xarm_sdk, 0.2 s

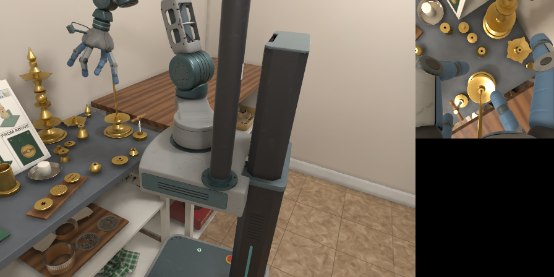R 543 -181 232, 21 20 -96, 7 -98 -19, 52, tips 0 -45 157, 97 0 156, 0 26 158, -97 0 156. Base. Camera -184 729 579, 24 -84 -49, -95 -30 6
arm.set_servo_cartesian([543.3, -180.9, 231.6, -168.8, -12.7, 1.8])
arm.set_gripper_position(276)
arm.move_thumb(0.0, -44.9, 157.0)
arm.move_index(97.0, 0.0, 156.0)
arm.move_middle(0.0, 26.2, 157.6)
arm.move_ring(-97.0, 0.0, 155.9)
base.move(0.0, 0.0, 0.0)

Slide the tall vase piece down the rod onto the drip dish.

arm.set_servo_cartesian([555.6, -161.5, 209.3, -170.4, -6.4, -13.5])
arm.move_thumb(0.0, -44.8, 156.3)
arm.move_index(97.3, 0.0, 156.1)
arm.move_middle(0.0, 26.1, 157.6)
arm.move_ring(-97.3, 0.0, 156.1)
